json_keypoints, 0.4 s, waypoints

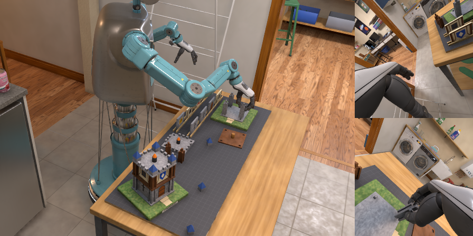R 591 -214 114, 0 -2 -100, 85 -52 1, 16, tips 15 30 124, 23 61 125, 6 61 125. L 353 284 107, -4 0 -100, -100 0 4, 96, tips 15 12 123, 21 -106 124, 4 -106 125. Base. Camera 51 -1659 1059, 12 81 -57, 99 -9 7
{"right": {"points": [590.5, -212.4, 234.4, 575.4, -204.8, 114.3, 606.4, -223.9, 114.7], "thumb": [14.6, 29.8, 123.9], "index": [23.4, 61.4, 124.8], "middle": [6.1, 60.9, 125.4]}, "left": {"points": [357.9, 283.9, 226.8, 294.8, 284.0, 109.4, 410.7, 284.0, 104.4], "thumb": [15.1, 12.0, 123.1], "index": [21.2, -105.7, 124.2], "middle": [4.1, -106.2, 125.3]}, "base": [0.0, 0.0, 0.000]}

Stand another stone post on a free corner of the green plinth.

{"right": {"points": [590.2, -212.8, 225.1, 581.5, -209.0, 105.0, 599.7, -220.2, 105.2], "thumb": [14.7, 37.6, 121.8], "index": [23.0, 58.3, 123.8], "middle": [5.8, 56.1, 123.5]}, "left": {"points": [357.8, 284.2, 227.4, 294.8, 284.2, 110.0, 410.7, 284.2, 105.0]}, "base": [-0.1, 0.1, 0.000]}
